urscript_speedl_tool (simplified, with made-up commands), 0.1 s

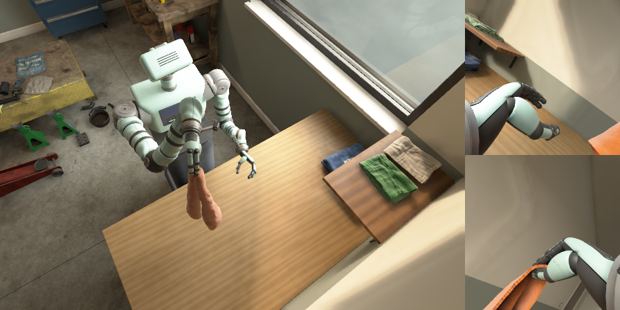R -92 661 306, 3 64 -76, 2 -76 -64, 0, tips 12 30 106, 19 40 105, 4 41 106. L 80 1054 480, -37 14 -92, -93 0 38, 45, tips 13 -11 104, 18 -68 105, 3 -68 105. Base. Camera 1342, 2 88 48, 100 -3 0

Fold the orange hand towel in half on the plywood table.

right: speedl(in_tool([-0.001, -0.002, 0.007, -0.05, -0.09, 0.35]), a=5)
right: rq_move(255)
right: set_thumb([0.000, 0.000, 0.000])
right: set_index([0.000, 0.000, 0.000])
right: set_middle([0.000, 0.000, 0.000])
left: speedl(in_tool([0.000, 0.000, 0.000, 0.00, 0.00, 0.00]), a=5)
left: rq_move(115)
left: set_thumb([0.000, 0.000, 0.000])
left: set_index([0.000, 0.000, 0.000])
left: set_middle([0.000, 0.000, 0.000])
set_base([0.000, 0.000, 0.00])
